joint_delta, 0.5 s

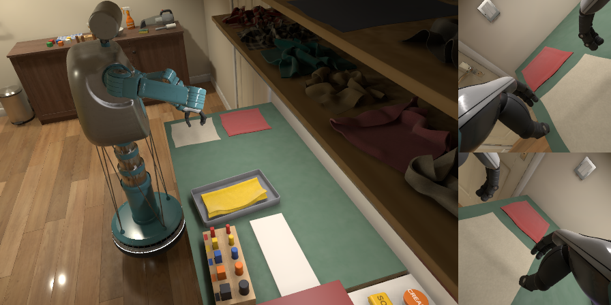R joints 78 24 -114 121 26 -89 118, 382 -79 103, 0 0 -100, 99 -12 0, 50, tips 15 14 124, 21 79 125, 4 79 125. L joints 26 29 -48 118 12 -80 43, 427 110 104, 0 0 -100, -97 23 0, 49, tips 15 -15 124, 21 -79 125, 4 -79 125. Torso joints 366. Base. Camera -10 -1548 1033, 29 74 -60, 91 -40 -6

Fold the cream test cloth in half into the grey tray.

R501522486511484521485499t500500500i500500500m500499500 L483482488510458477529500t500500500i500500500m500500500 B500500500
